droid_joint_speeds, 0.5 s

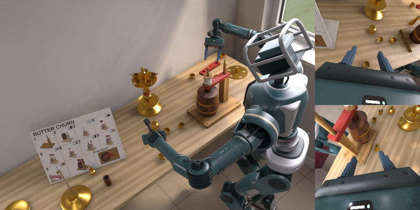R joints 72 62 -58 72 -57 101 -83, 477 -335 1019, -12 70 -71, 99 17 0, 65. L joints 109 72 -122 102 -61 36 -37, 522 291 955, 46 -53 -71, -75 -66 0, 62. Torso joints 372. Base. Camera -118 1071 2141, 43 -58 -70, -86 -50 -11

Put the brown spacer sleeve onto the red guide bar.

[-0.01, 0.00, 0.00, 0.00, 0.00, 0.00, -0.02, 0.41, -0.16, 0.06, -0.01, -0.32, -0.90, -0.28, 1.29, 0.44, 0.005, 0.000, 0.000, 0.000]
